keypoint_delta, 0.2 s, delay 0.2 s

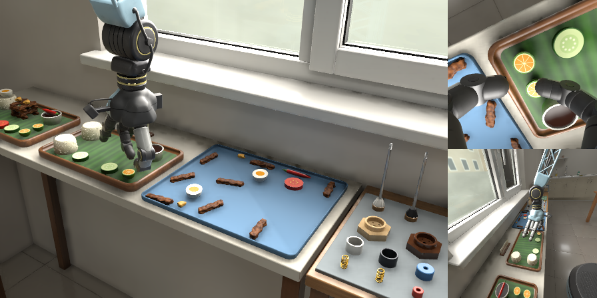R -192 485 886, -4 100 0, -51 -2 86, 29, tips 0 -27 158, 30 124 157, 0 25 160, -30 123 159. Camera 1336, 1 45 89, 100 -2 0

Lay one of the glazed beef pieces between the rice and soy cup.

R573502519453495484465493500t500500500i500500500m500500500r500503497
